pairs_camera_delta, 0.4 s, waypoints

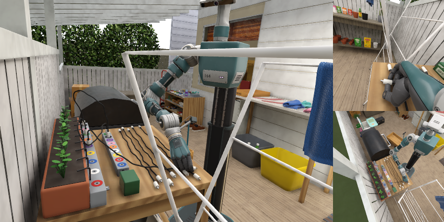R 100 236 810, 37 92 14, 3 14 -99, 4, tips 18 33 107, 18 60 108, 6 43 74, -10 40 66, -22 39 60. Base. Camera 421, 6 -97 -25

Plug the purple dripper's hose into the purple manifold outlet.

position x=+1 y=+4 z=+3 rotation rx=+0.8 ry=-0.1 rz=-0.5 grip=-4 thumb thumb_x=+1 thumb_y=+8 thumb_z=-5 index index_x=+2 index_y=-11 index_z=-6 middle middle_x=+0 middle_y=+0 middle_z=-3 ring ring_x=+0 ring_y=+0 ring_z=-3 little little_x=+1 little_y=+0 little_z=-3 | base forward=+0 left=+0 turn_left=+0.0
